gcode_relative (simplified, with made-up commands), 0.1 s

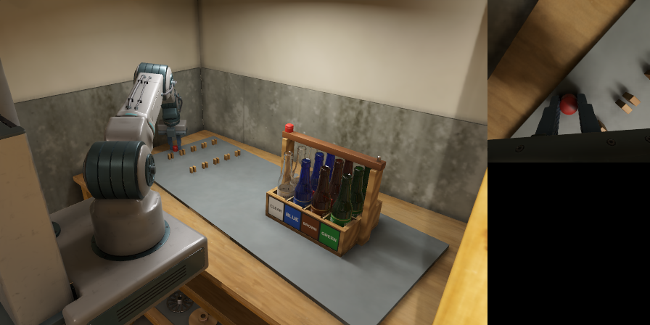R 584 520 880, 15 13 -98, 65 -76 0, 23. Base. Camera -243 -594 1477, 67 59 -44, 66 -75 0

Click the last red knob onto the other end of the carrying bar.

G91 G1 X0.0 Y0.0 Z0.0 A0.0 B0.0 C0.0 S0.0
